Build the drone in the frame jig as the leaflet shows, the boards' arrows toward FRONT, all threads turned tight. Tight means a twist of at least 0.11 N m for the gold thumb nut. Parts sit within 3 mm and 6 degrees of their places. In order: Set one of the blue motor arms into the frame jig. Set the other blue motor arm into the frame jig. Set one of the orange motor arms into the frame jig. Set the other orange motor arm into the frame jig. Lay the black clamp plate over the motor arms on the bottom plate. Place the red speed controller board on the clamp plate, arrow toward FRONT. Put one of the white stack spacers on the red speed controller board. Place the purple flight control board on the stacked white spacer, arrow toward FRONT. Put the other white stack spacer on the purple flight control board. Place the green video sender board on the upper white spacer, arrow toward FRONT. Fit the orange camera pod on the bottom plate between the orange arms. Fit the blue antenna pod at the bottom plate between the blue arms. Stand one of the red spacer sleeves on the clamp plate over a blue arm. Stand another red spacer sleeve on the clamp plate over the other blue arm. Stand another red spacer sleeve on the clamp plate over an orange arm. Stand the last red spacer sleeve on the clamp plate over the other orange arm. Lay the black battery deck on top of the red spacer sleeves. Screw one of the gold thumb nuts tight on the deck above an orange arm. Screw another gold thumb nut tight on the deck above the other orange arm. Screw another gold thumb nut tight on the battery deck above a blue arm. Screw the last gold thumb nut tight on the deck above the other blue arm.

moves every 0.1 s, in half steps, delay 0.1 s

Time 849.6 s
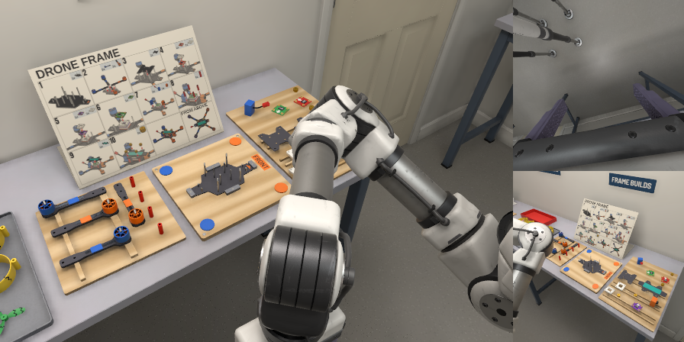C545 R515639304500600500414500450110e539606388

hold
B504500501
B514502502
B528504505
B541505507
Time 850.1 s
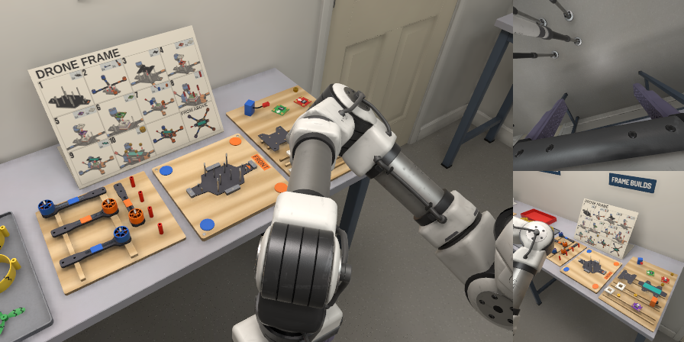C545 R514639306500600500414500449110e537606389

B552506509
B560508510
B565509512
B566509512
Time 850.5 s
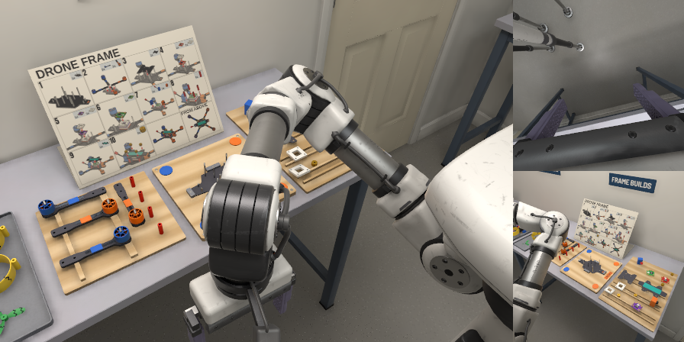C545 R497639322500600500415500447110e518606407

B563508511
B556507510
B547506508
B535504506
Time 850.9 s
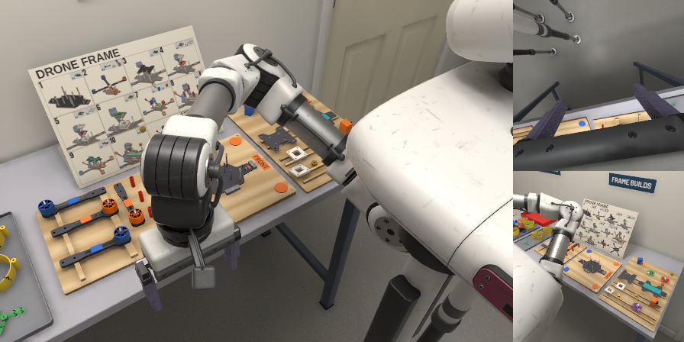C545 R483639336500600500417500444110e503606419

B522503504
hold
hold
hold
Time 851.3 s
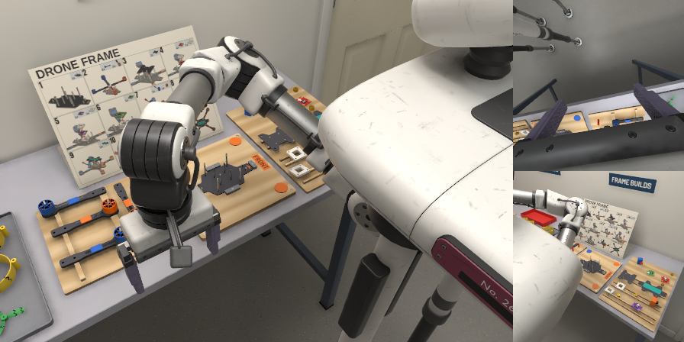C545 R478639341500600500417500444110e495606426

hold
hold
hold
hold
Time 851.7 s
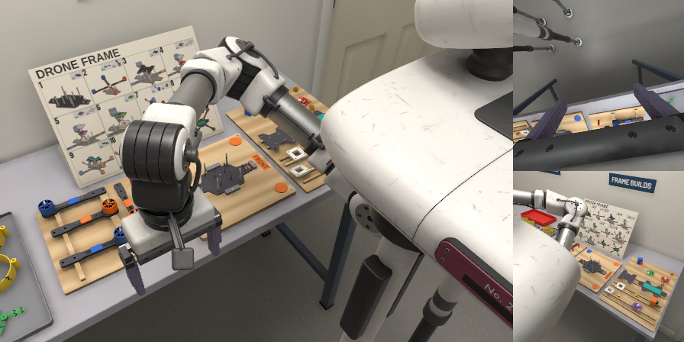C545 R478639340500600500417500444110e495606425

R487508516500508500460
R469520535500518500460
R448532557500532500460
R433542575500542498460
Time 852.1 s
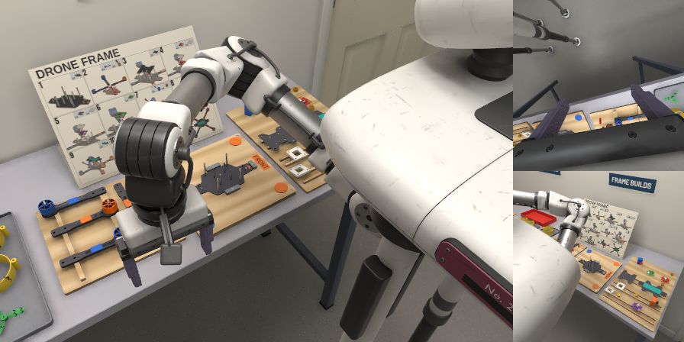C545 R474642345500600500413500450095e496607428

R423546585500546498460
R420550589500548500460
R420550589502548500461
R420550589502550500500
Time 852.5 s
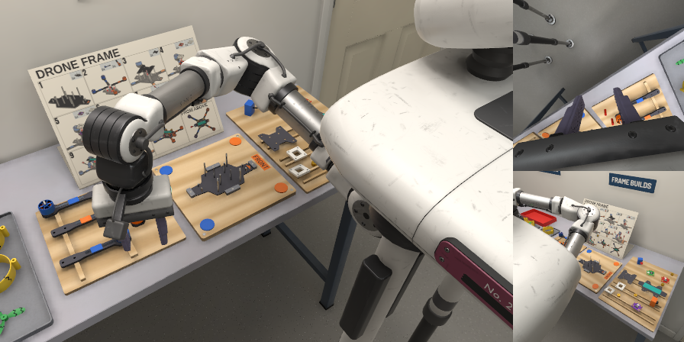C545 R457652364501600500401501485035e503613439

R420548589502550500500
R420548589502550500500
R420548589502548500500
R420550587502548500500
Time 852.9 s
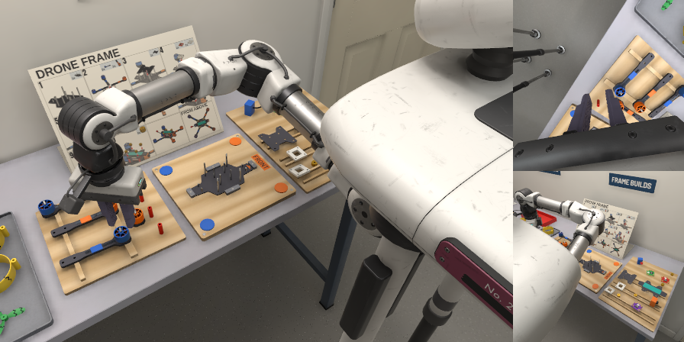C545 R442661380502600500401502516025e505616443

R418550586502548500500
R418550588502550500500
R418548588502550502500
R420548587502548502500
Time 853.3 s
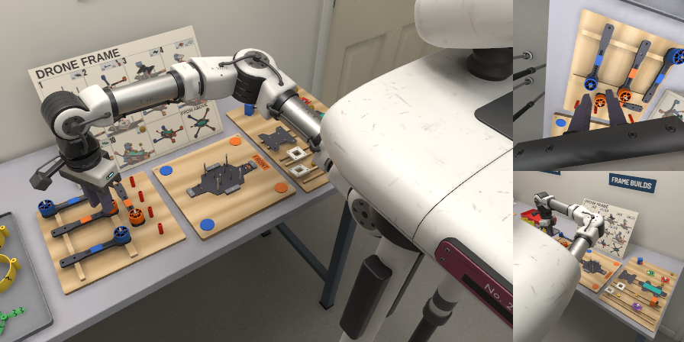C545 R426671398503600500413502549025e503621443

R421548585502548500500
R421548581502546500500
R431540572504540501500
R444532560504534503500
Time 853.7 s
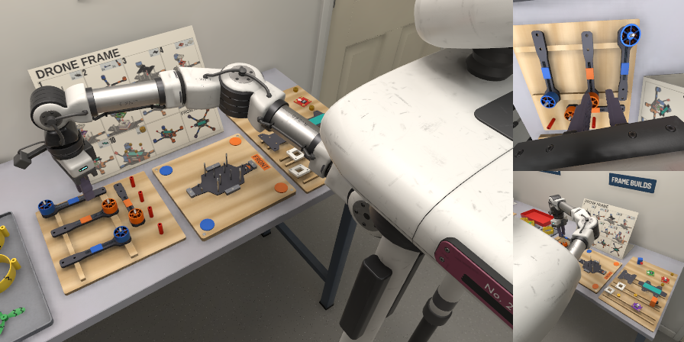C545 R411681416503600500434502575025e497627439

R458522541502524502500
R471516525500516502500
R486508511
R495502505502502500500
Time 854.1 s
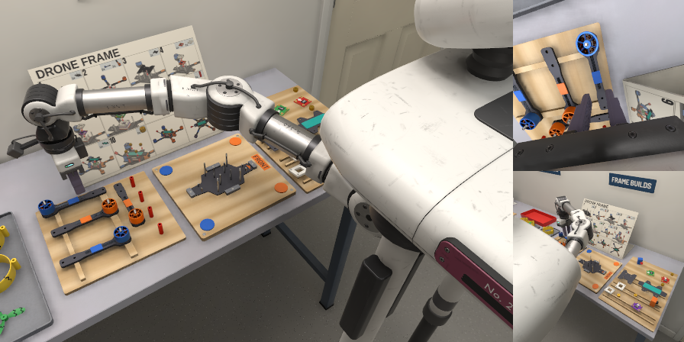C545 R403686424503600500447501585025e492631433

hold
hold
hold
hold
R499514496500500502500
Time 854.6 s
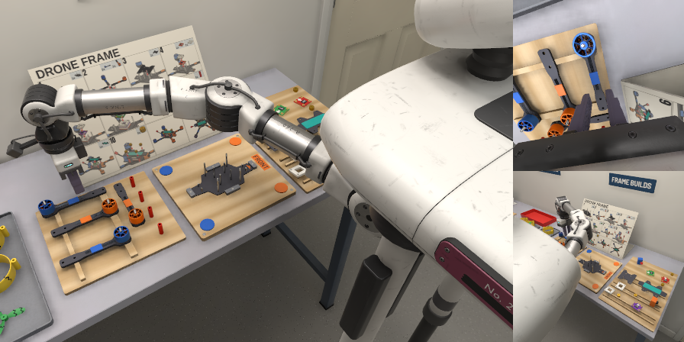C545 R403686424503600501447501585025e491631432

R499530496497498504500
R499542496497498504500
R500542498
R500534498500500502500
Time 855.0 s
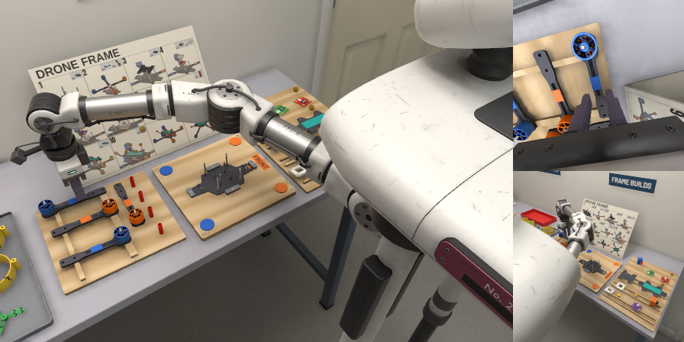C545 R403693423501600500446501584025e492634434

R500526500500500502476
R500514500
hold
R500500500
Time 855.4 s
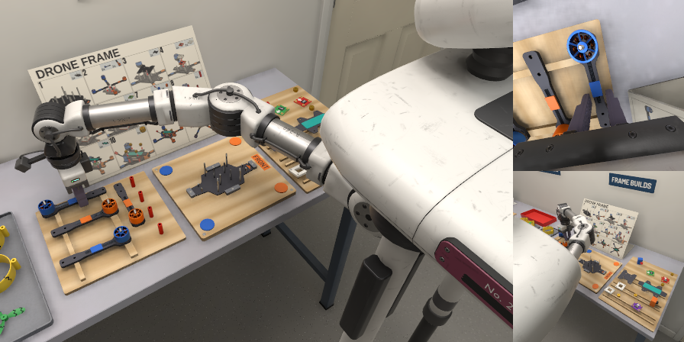C545 R403696423500600500446500584025e492636435

hold
hold
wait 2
R500474500
R500448500
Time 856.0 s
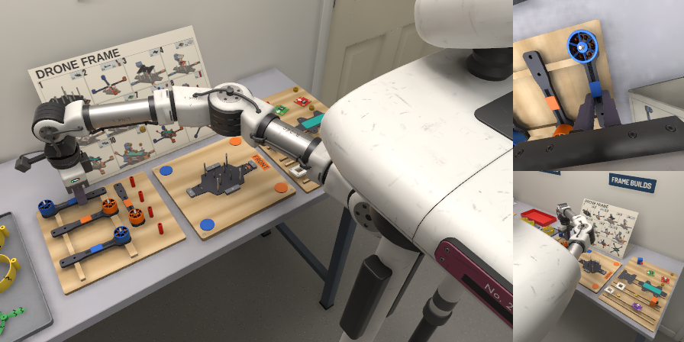C545 R403695423500600500446500584014e493635435

R506432501500502500500
R519438506500506500500
R551454520500518500500
R587470535500530500500
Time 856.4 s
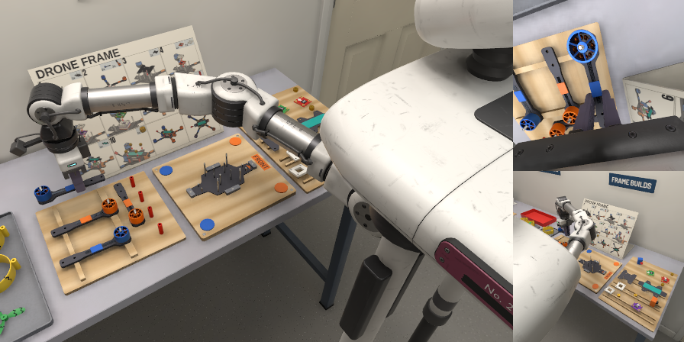C545 R407683425500600500450500587014e497629439

R615486547498538500500
R629494551498540500500
R633500550498542500500e625492583
R633500550498544500500
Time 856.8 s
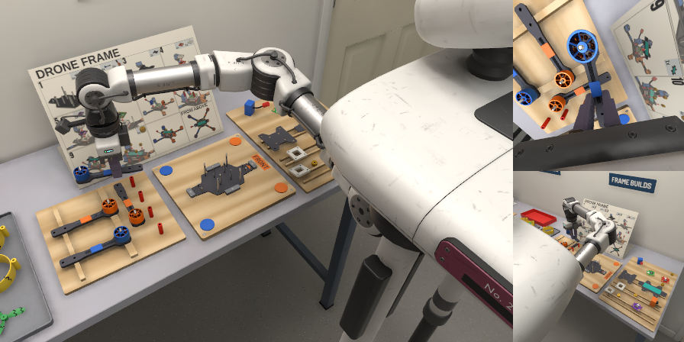C545 R428681433499600500472500596014e513625453

R633500550498544498500
R631500550500542498500
R616500543500538498500
R597502537498532500500
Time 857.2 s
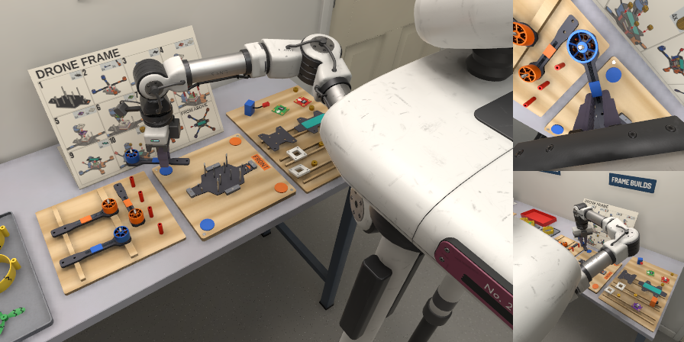C545 R457681444499600501504499600014e545622466

R570506526498524500500
R546508517500516500500
R521506508
hold
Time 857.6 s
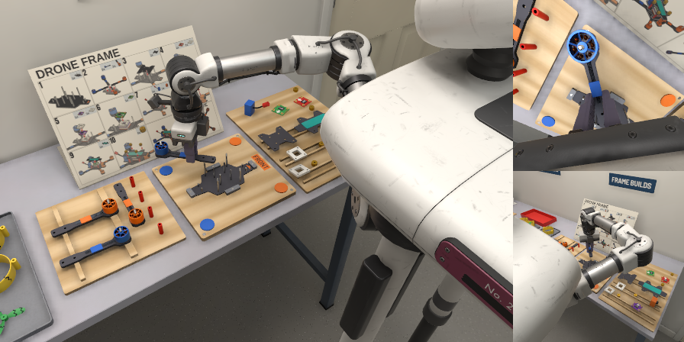C545 R468682447499600500517500599014e556622467

hold
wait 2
R496500499
R494504497
R496508497
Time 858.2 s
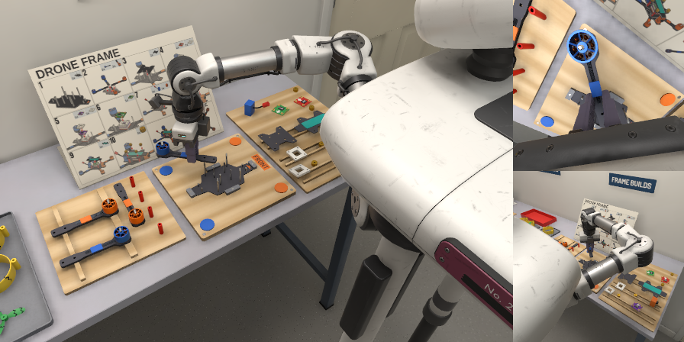C545 R467682447500600500517500599014e556622467

R498512500
R500512500
R500512500
R500512500
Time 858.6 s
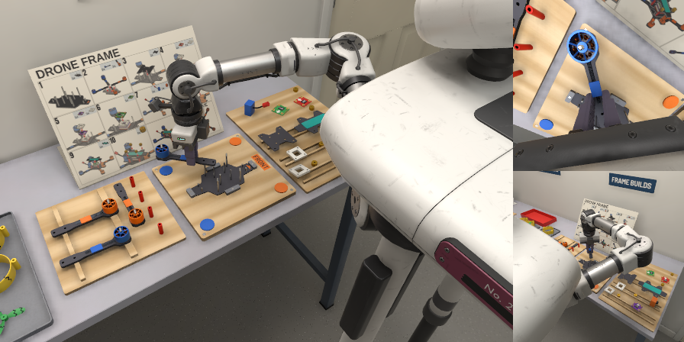C545 R467685447500600500517500599014e555623468

R500512500
R500512500
R500512500
R500512500
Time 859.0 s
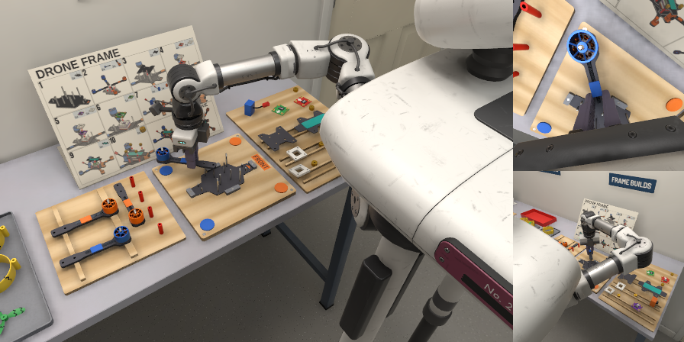C545 R467688447500600500517500599014e555624468

R500512500
R500512500
R500512500
R500510498
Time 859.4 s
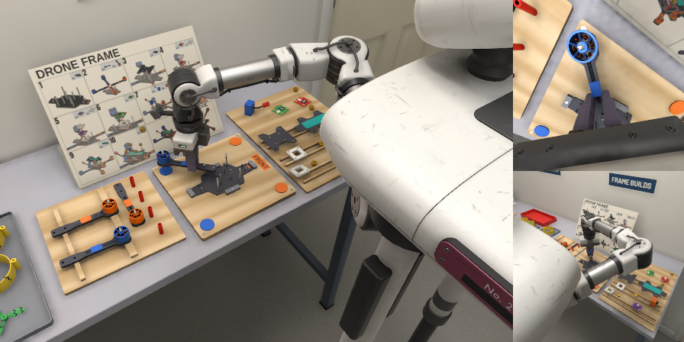C545 R467690447500600500517500599014e555625468

R500510498
R500512500
R500512500
R500512500
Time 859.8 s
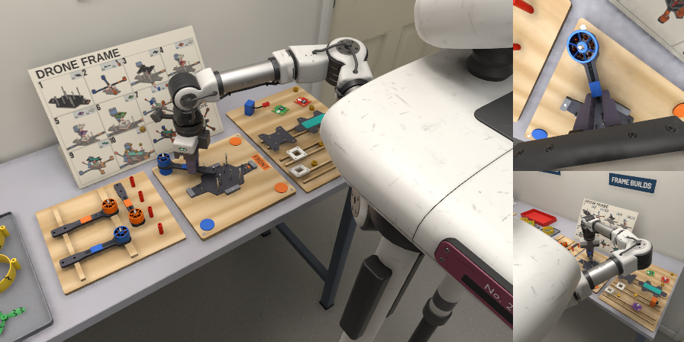C545 R467692447500600500517500599014e555627468

R500512500
R500512500
R500512500
R500510500
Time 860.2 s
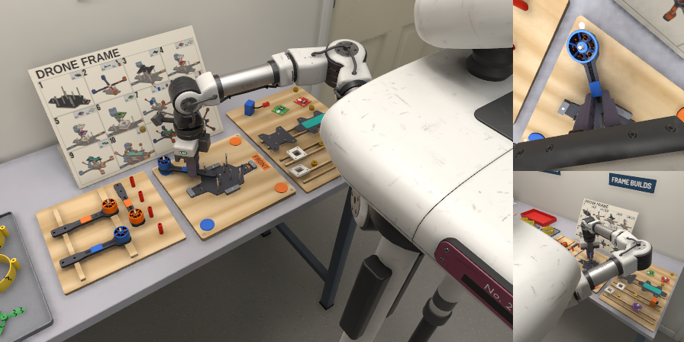C545 R467695447500600500517500599014e555628469

R500510500
R500508500
hold
hold
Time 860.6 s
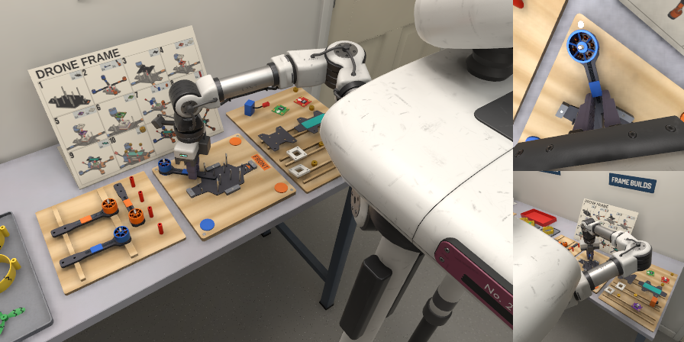C545 R467696447500600500517500599014e555629469

R500502500498500500510
R500502500498500500508
hold
hold
hold
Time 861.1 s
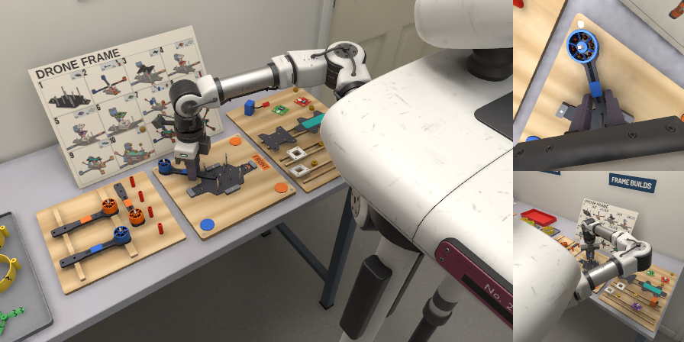C545 R467697447500600499517501599022e555629469

hold
R500490500
R500466500502500500500
R498442498
R497432495502498500500
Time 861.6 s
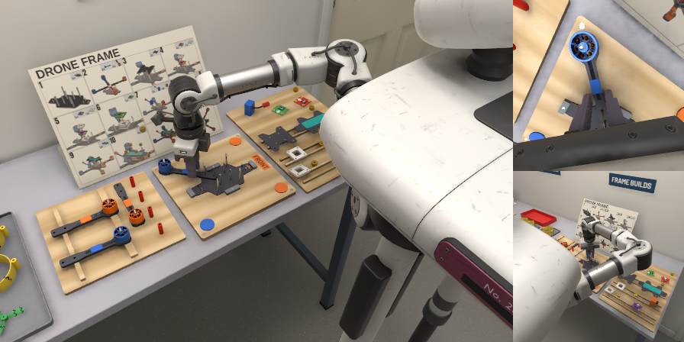C545 R467691447499600500517500599022e555626468

R487438483500494500500
R464454454500486500500
R441470426500476500503
R423486402500468498500
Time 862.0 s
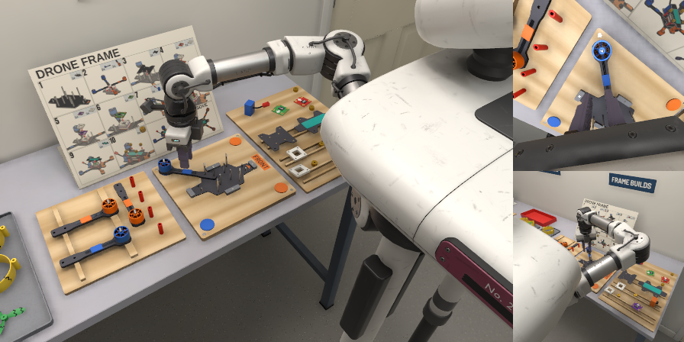C545 R461681439499600500507500600022e547621466

R417496392500464500500e386506468
R413500390500464500500e382512459
R415502390500464500500
R413500390500464500500
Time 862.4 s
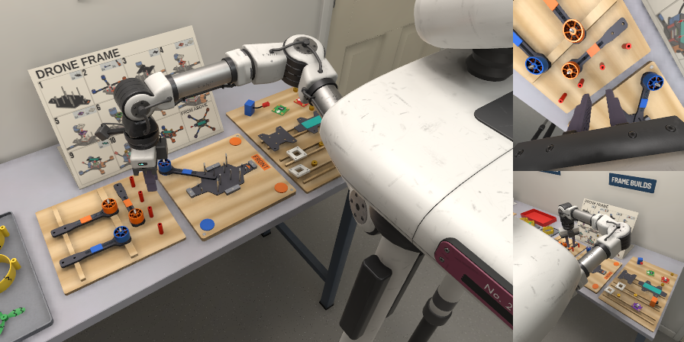C545 R443680417500600500482500598025e523622458

R415500390500464500500
R415502392500464502500
R420506397500466502500
R430514409500470500500
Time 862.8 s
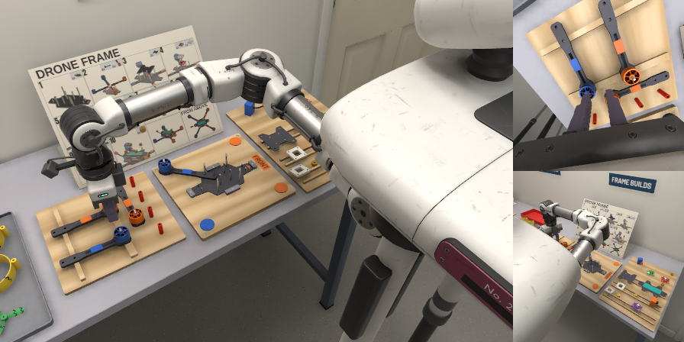C545 R426680395500600500458500591025e502624443

R446522431500476500500
R465528459500486502500
R483526481500494502500
hold
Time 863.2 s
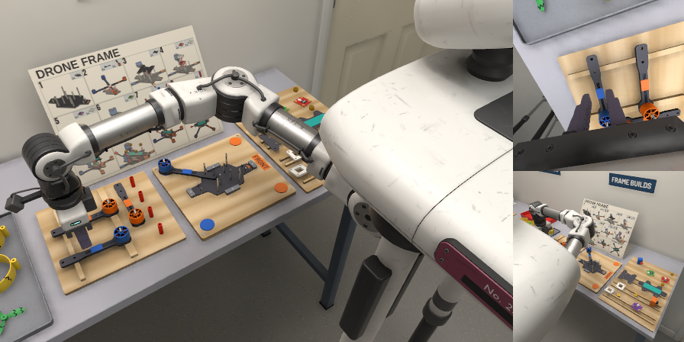C545 R418685385500600500448500585025e493627434

hold
hold
hold
R500514502
R500530502
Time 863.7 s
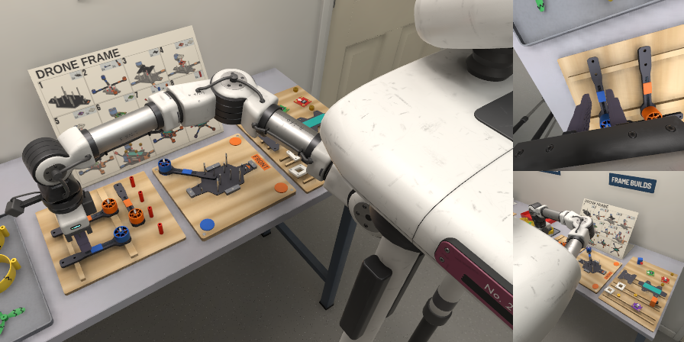C545 R418687385500600500448500585025e493628434

R500540502498502500500
R500538502
R500534502
R500526500500500502475
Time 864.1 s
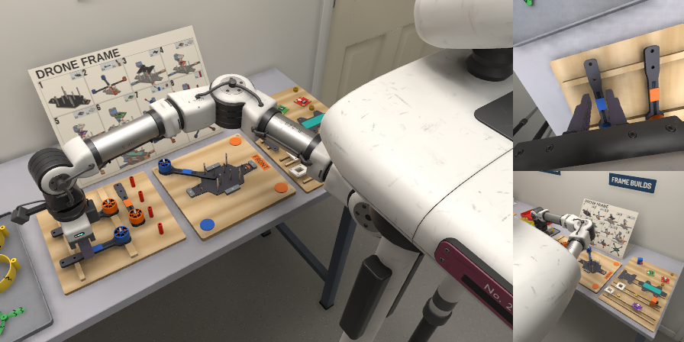C545 R418694385500600499448501586025e493632435

hold
hold
R500500500
hold
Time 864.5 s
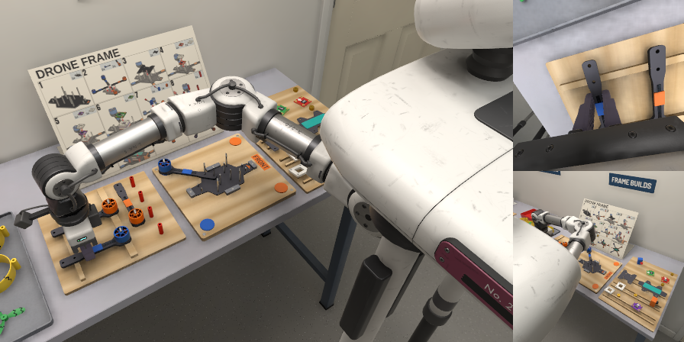C545 R418696385499600499448500586015e493633435

hold
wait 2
R500476500
R502452502500502500500
R511434508500510500500
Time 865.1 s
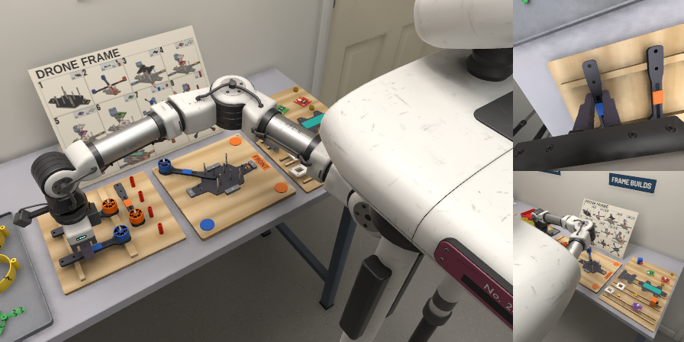C545 R418692385499600499449500586014e494630435

R523434517500524500500
R545448529500548500500
R567468543500570498500
R582486552498584498500
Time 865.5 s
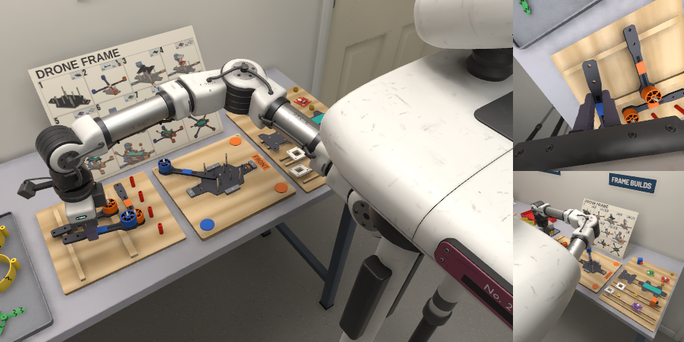C545 R426681390499600500477500597014e501623442

R589494556498590498500
R591498558500592498500
R591500558500592498500
R591500558498592498500e593478548
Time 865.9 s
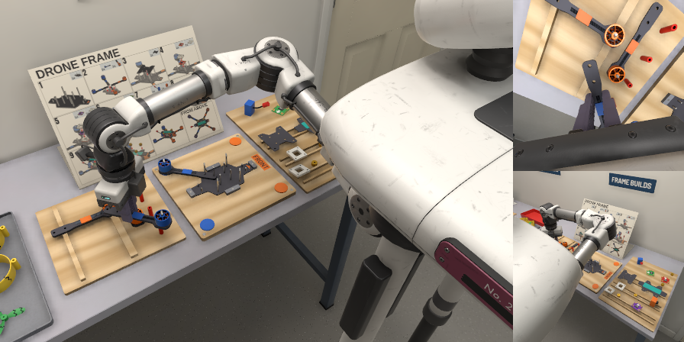C545 R444680402499600500539501592014e519617454

R591500558498594498500
R591500558500594498500
R591500558500592498500e601498536
R589500556500592498500e603510534
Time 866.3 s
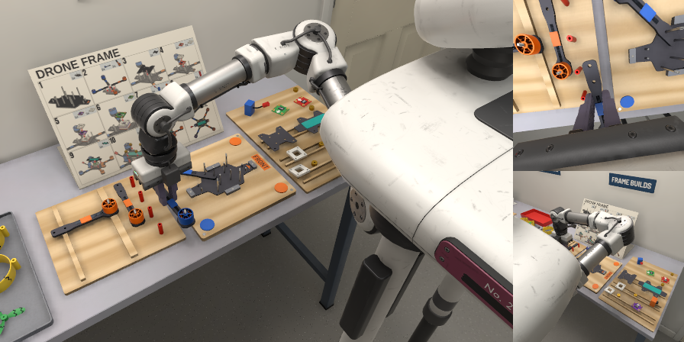C545 R460681412499600500583500556014e534613460

R587502555498590500500
R576502549500578498500e593488512
R563504541500564498500e577516515
R542510526500546498500e550526514
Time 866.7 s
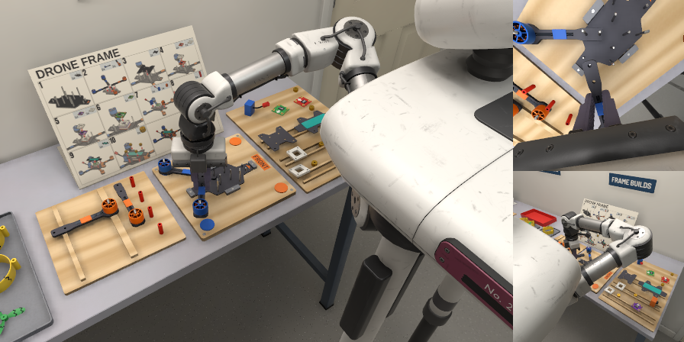C545 R479681423500600500600500496014e559614465

R525514517500528500500e531520508
R513510507500514500500
hold
hold
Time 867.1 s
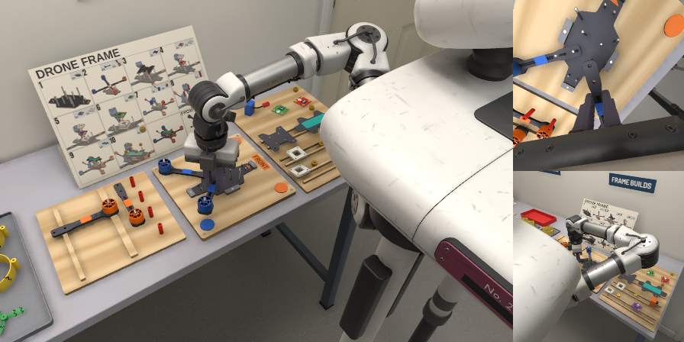C545 R482683426500600500598500482014e563617466

hold
R498500500
R500502502500502500500
R500504502
R500508500
R500510500
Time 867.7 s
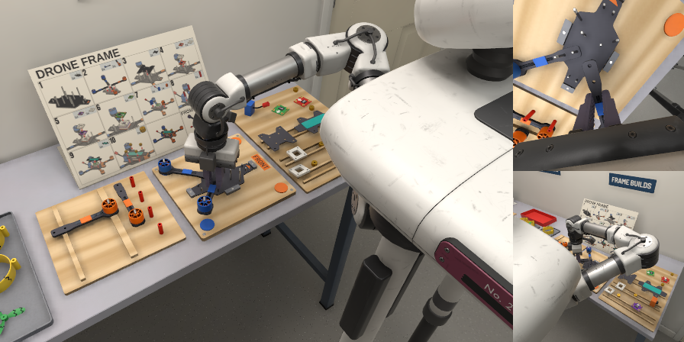C545 R482683426500600500598500481014e563617466

R500512500
R500512500
R500512498
R500512498
